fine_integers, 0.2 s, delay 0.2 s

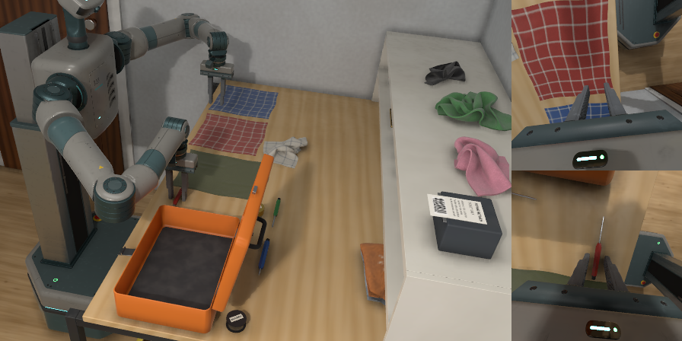R 444 -190 15, 0 0 -100, -100 0 0, 36. L 438 364 97, 0 0 -100, -100 0 0, 36. Base. Camera 875 -1472 1068, -11 81 -57, 98 18 6
44356,-18973,1527,-22150,22240,29,3558,43835,36375,9742,22183,-22186,43,3561,0,0,0

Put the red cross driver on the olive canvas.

44288,-18982,1229,-22140,22249,31,3558,43829,36380,9723,22180,-22185,38,3561,-8,-20,-1
